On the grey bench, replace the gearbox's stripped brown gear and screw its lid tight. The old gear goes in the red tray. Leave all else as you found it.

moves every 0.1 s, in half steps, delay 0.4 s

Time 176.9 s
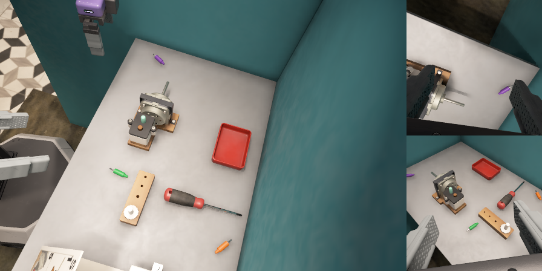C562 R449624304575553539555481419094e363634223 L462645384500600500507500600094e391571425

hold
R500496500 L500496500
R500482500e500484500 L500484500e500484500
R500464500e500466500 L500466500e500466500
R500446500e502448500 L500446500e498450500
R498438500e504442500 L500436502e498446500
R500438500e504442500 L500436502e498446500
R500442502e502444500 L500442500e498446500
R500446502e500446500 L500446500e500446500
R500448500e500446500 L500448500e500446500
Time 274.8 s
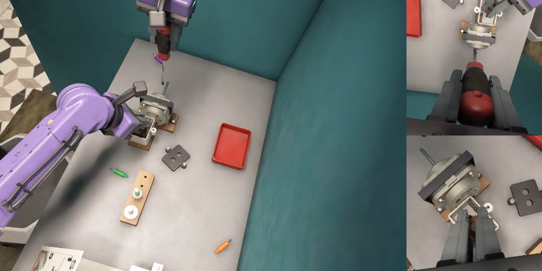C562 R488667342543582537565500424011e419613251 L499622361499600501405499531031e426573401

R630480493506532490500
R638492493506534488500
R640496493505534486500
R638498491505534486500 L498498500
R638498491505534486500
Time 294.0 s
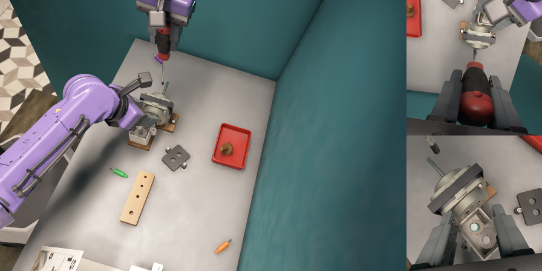C562 R492668345543582537566500425064e422611254 L499621362499600501405499531031e426572401

R534570457
R517566477
R506544494
hold
hold
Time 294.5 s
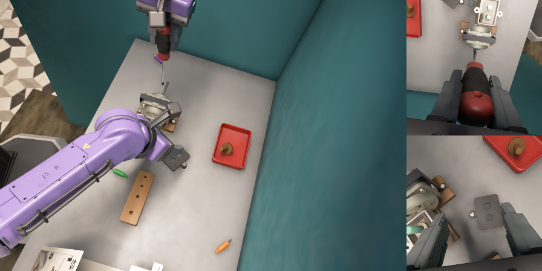C562 R506673327539584539571500429066e421616253 L499622361499600501405499531031e426572401

R498500500
hold
R500502500500500500494e500510500
R500520500
R498540500
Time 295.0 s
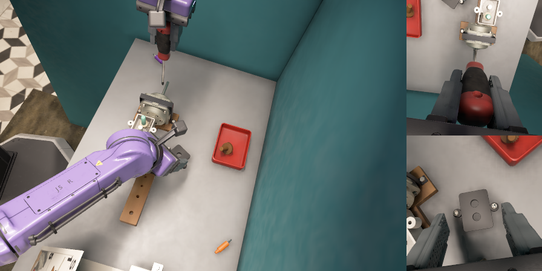C562 R507680326539584539571500430066e421619253 L499621361499600501405499531031e426572401

R498554500
R498554500
R500546500
R500536498
R500522498
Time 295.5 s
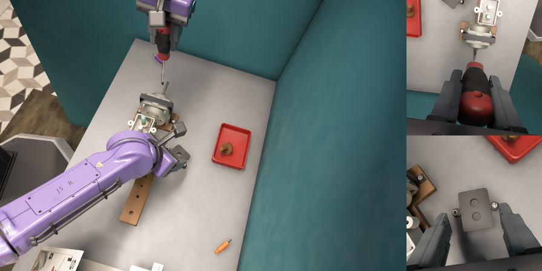C562 R507684326539584539571500430060e421622253 L499621361499600501405499531031e426573401

hold
hold
R500498502500498498460
R500498502500498498460
R500498500500500500460
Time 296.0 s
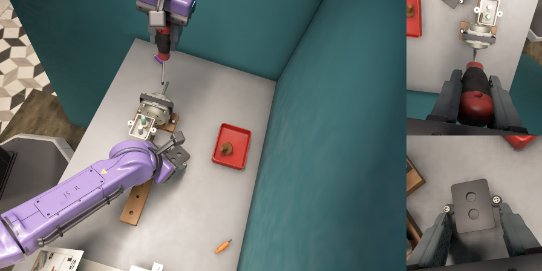C562 R507693326538584539571500430060e421625254 L499622361499600501405499531031e426573401

R498500500500500500490
R498500500500500500490
R498500500500500500490
hold
hold
hold
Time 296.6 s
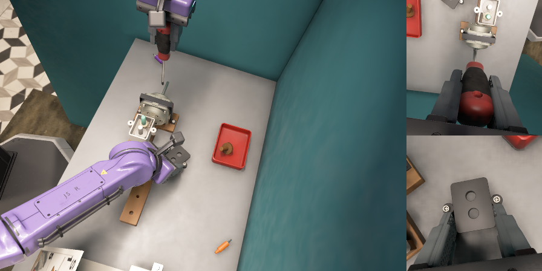C562 R507693326539583539571500430048e421625254 L499622361499600501405499531031e426573401

hold
R500472500
R500444500
R500408500
R498392502
R490384508500494500500
R479392515500486500500
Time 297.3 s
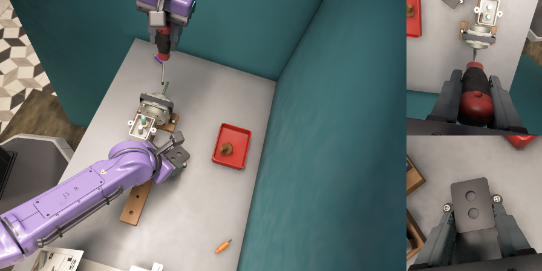C562 R507689326539583539571500430048e421624253 L499622361499600501405499531031e426573401

R461426525500474500500
R445462534500464500500
R435490540500456502500
R431500542500454502500
R433502540500456502500
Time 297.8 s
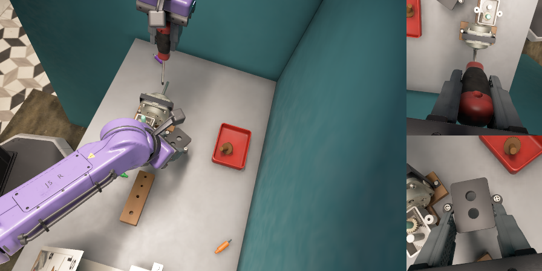C562 R504667328537583542576499435048e420614251 L499622361499600501405499531031e426573401

R435504538500458500500
R447510532500466500500
R463516523500476500500
R478516513
hold
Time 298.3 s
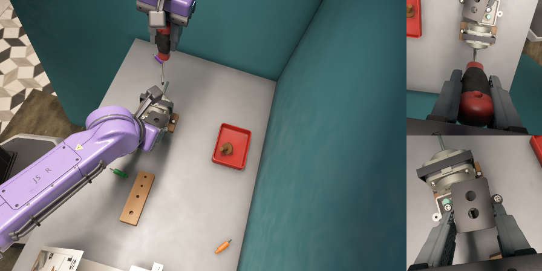C562 R490666336521584551592499462048e419614250 L499622361499600501405499531031e426573401

R498502500500498500500
hold
hold
hold
R500506500
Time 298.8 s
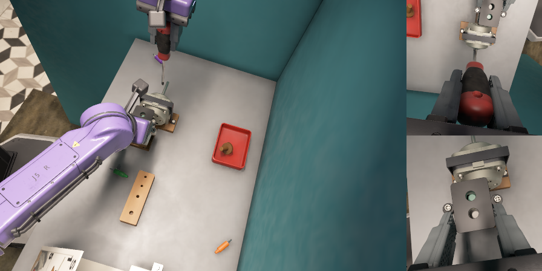C562 R485669339516584553596500472048e419615250 L499622361499600501405499531031e426573401

R500512502500502500500
R500520502
R500520502
R500522500
R500520500
R498520500
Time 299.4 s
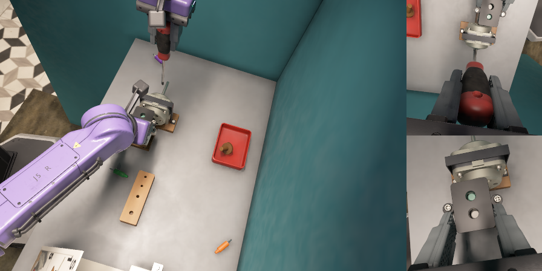C562 R485670339516584552596500472048e419616250 L499622361499600501405499531031e426573401

R498520500
R498522500
R500520498
R500514500
R500506500
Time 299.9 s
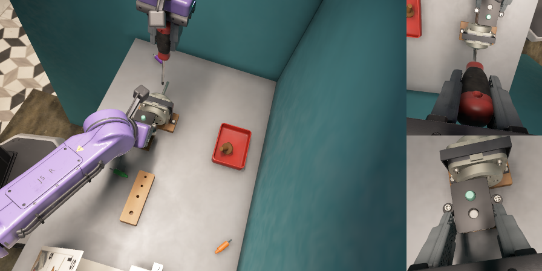C562 R485675339516584552596500471048e419618250 L499622361499600501405499531031e426573401

hold
hold
R500502500500500500512
hold
hold
hold
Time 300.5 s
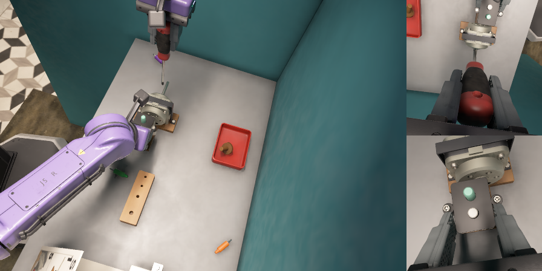C562 R485677339516583553596500471048e419619250 L499621361499600501405499531031e426573401

R500484500
R500456500
R503426486500506500500
R507408462500516500500
R515406429502528500500 L496504488500498500500
R521414405502538498500 L491514464500494500500
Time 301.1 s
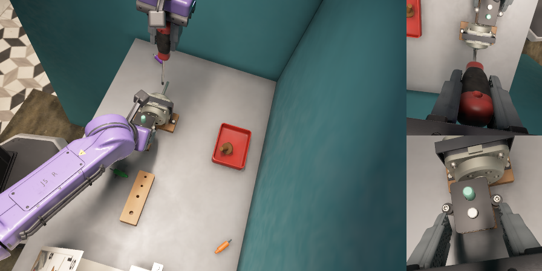C562 R485677339516583553596500471060e419618250 L499622361499600501405499531031e426573401

R524424387504544498500 L486528436500490500500
R526430381504546498500 L481540413500486500500
R526432379504546500500 L481540411498486498500
R526432383502546500500 L483534421498488498500
R522438393502542500500 L486524446498492498500
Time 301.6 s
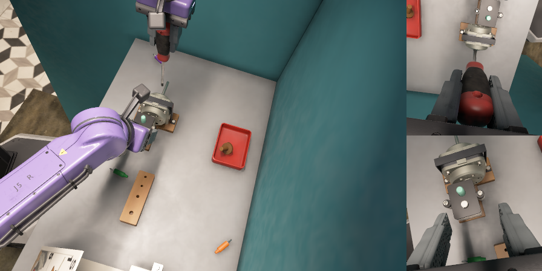C562 R488658327525583550590499456060e411611242 L498623359499600501404499529031e426574398

R519448413500534498500 L493512470
R512464440500524498500
hold
R504492488 L500500502
hold
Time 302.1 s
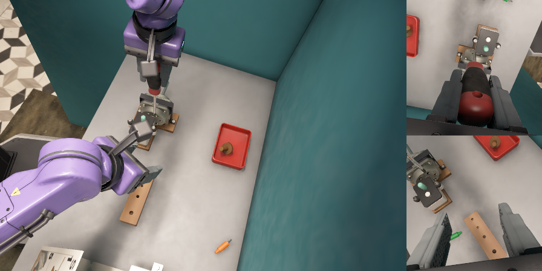C562 R493644303541581541570500429060e400607234 L495630342500600501402500521031e425578390

hold
hold
L498520500
L498538500500498500500
L498546500
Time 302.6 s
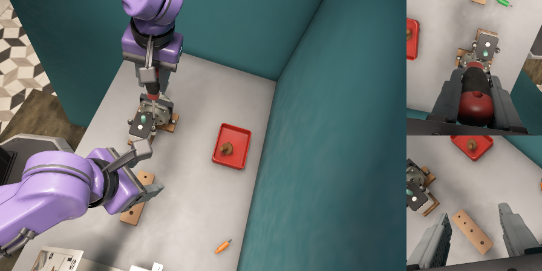C562 R494641297545581538564500424060e398606233 L494631342500600500402500521031e425579389

L500538500
L500530502
L500524502500508500500
L500516500500544500500
L500508500500586500500
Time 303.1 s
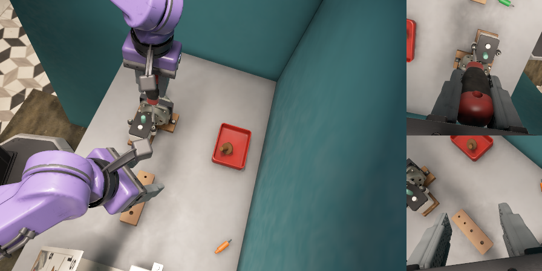C562 R494641297545581538564500424060e398606233 L494637342500600500402500520031e425579389

L500504500500618500500
L502504500500630502500
L502504498500634502500e521514521
Re502506500 L502504498500636502500
L500504498500636502500
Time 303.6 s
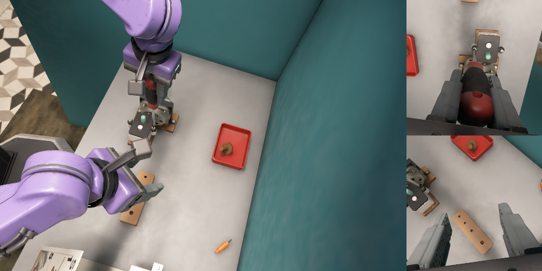C562 R494641297545581538565500424060e398606233 L494640342501600500417501556031e426579391

L500504500500634502500
L498502500500634502500
L498502500500634502500
L498502500500634502500
R500500502 L498502500500634502500e517518519
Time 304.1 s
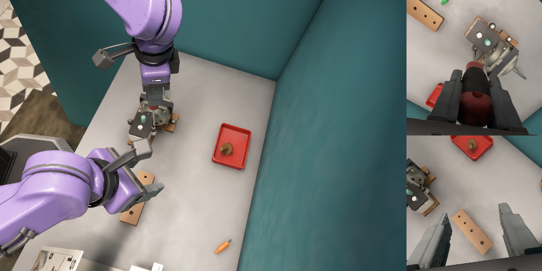C562 R494641297545581537565499424060e398607233 L495640341500600500501500600031e430582395

L498502500500634502500
L496502502500634502500
L498502502500634502500
L496502502500634502500
L498502502500634500500e515522515
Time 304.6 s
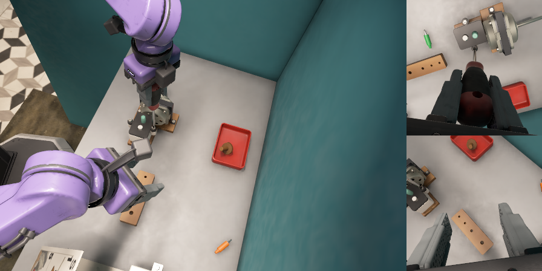C562 R494641297545581538565500424060e398607233 L494640341500600500584500554031e433585398

L498502504500628500500
L498502504500590500500
L500502502500548502500
L500502502
hold
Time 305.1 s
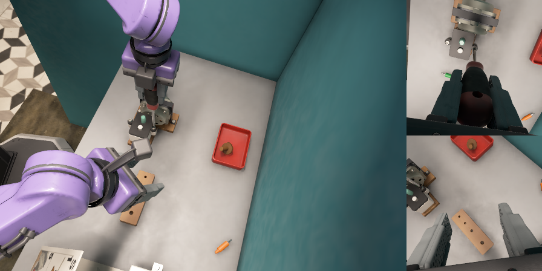C562 R494641297545581538564500424060e398607233 L494640341500600500592500460031e436588401

hold
L500498502
L500492502500492500500
L500492500500454500500
L500492500502410500500
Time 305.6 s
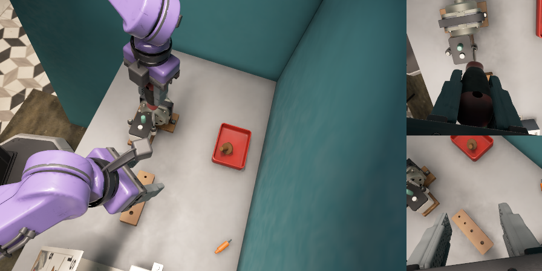C562 R494641297545581538565500424060e398607233 L494640341500600500581500442031e436589402

L500496498502378500500e487486484
L500496500502366500500
L502500500500364500500
L502500502500364500500
L502500500500364500500
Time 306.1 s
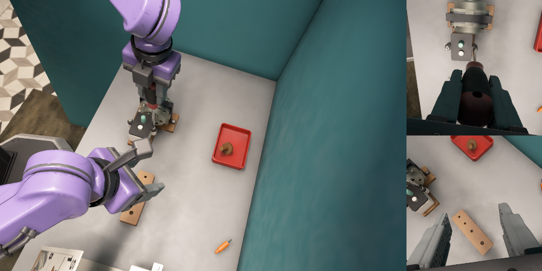C562 R494641297545581538565500424060e398607233 L494639341500600500598500479031e435587400

L500498500500364500500e488486486
L502498502502362500500
L502498502502362500500
L502498504500362500500
L500500502500364498500
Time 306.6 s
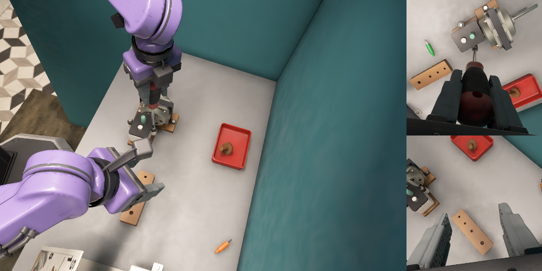C562 R494641297545581537565500424060e398607233 L494639341499600500570500571031e432584397

L500498502500364498500e488486488
L498500502500364500500
L500498502500362500500
L500500504500370500500
L500504502500408500500
